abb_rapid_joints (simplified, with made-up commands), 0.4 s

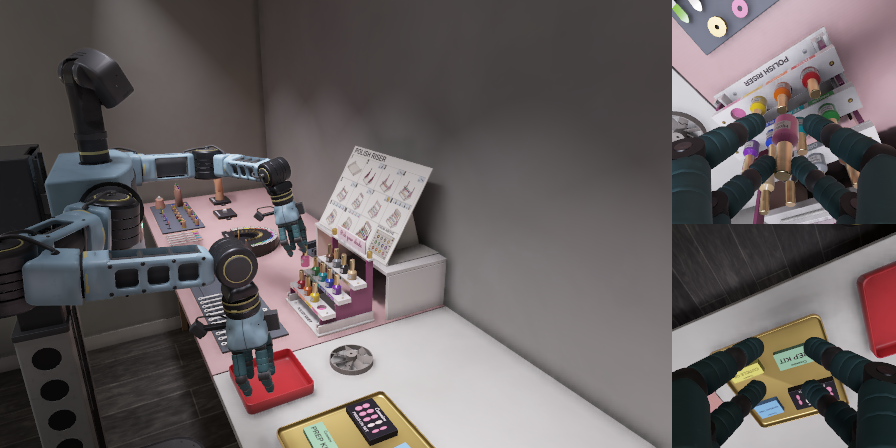R joints 82 126 -87 128 -91 77 112, 265 -505 940, 12 -4 -99, 34 94 0, 28, tips 19 -22 131, 19 22 131, -19 22 131, -19 -22 131. L joints 86 15 -84 87 -103 83 132, 514 -27 960, 21 -13 -97, 50 87 -1, 26, tips 18 21 131, 19 -21 131, -19 -13 132, -19 12 131. Torso joints 682. Base. Camera 108 -1176 1458, 39 86 -33, 91 -42 -1
T_ROB_R: MoveAbsJ [81.9,125.9,-87.4,127.6,-91.5,77.3,111.9], v10, fine, tool0;
T_ROB_R: g_MoveTo 27.8;
T_ROB_R: Set_thumb [18.8,-22.0,131.4];
T_ROB_R: Set_index [18.6,22.0,131.3];
T_ROB_R: Set_middle [-18.6,21.6,131.0];
T_ROB_R: Set_ring [-18.6,-22.0,131.2];
T_ROB_L: MoveAbsJ [86.0,15.4,-84.4,87.0,-103.4,83.2,131.8], v10, fine, tool0;
T_ROB_L: g_MoveTo 25.8;
T_ROB_L: Set_thumb [18.4,21.0,131.0];
T_ROB_L: Set_index [18.6,-21.0,131.1];
T_ROB_L: Set_middle [-18.6,-13.4,132.1];
T_ROB_L: Set_ring [-18.6,12.4,131.3];
Set_torso [681.8];
Set_base [0.0,0.0,0.0];

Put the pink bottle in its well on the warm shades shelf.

T_ROB_R: MoveAbsJ [81.9,126.0,-87.3,127.9,-91.5,77.4,112.1], v10, fine, tool0;
T_ROB_R: Set_thumb [18.8,-22.2,131.4];
T_ROB_R: Set_index [18.6,22.3,131.4];
T_ROB_R: Set_middle [-18.6,21.8,131.6];
T_ROB_R: Set_ring [-18.6,-21.5,131.6];
T_ROB_L: MoveAbsJ [81.1,-5.4,-89.4,64.6,-109.6,76.8,138.0], v300, fine, tool0;
T_ROB_L: g_MoveTo 25.9;
T_ROB_L: Set_thumb [18.4,21.4,131.1];
T_ROB_L: Set_index [18.6,-21.5,131.2];
T_ROB_L: Set_middle [-18.6,-6.9,129.9];
T_ROB_L: Set_ring [-18.6,6.3,129.3];
Set_base [0.1,0.0,0.0];
